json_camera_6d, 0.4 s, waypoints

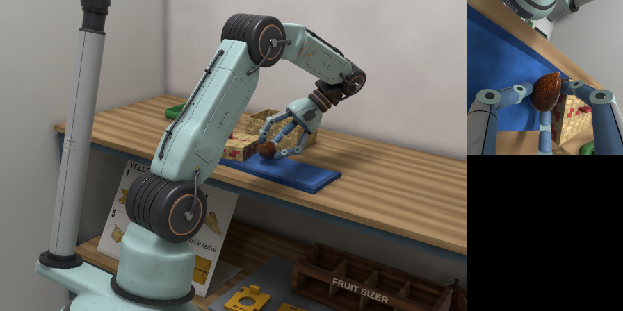R 93 -21 1478, -72 69 6, -59 -67 45, 44, tips 0 -28 146, 27 16 146, -26 15 146. Base. Camera 536, 4 -94 -34
{"arm": {"position": [0.093, -0.021, 1.478], "rotation": [-0.351, -0.287, -0.891, -0.594, -0.668, 0.449], "gripper": 0.044, "thumb": [0.000, -0.028, 0.146], "index": [0.027, 0.016, 0.146], "middle": [-0.026, 0.015, 0.146]}, "base": [0.000, 0.000, 0.000]}

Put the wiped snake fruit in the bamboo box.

{"arm": {"position": [0.091, -0.022, 1.479], "rotation": [-0.335, -0.303, -0.892, -0.592, -0.669, 0.450], "gripper": 0.029, "thumb": [0.000, -0.018, 0.143], "index": [0.015, 0.009, 0.141], "middle": [-0.016, 0.008, 0.141]}, "base": [0.000, 0.000, 0.000]}
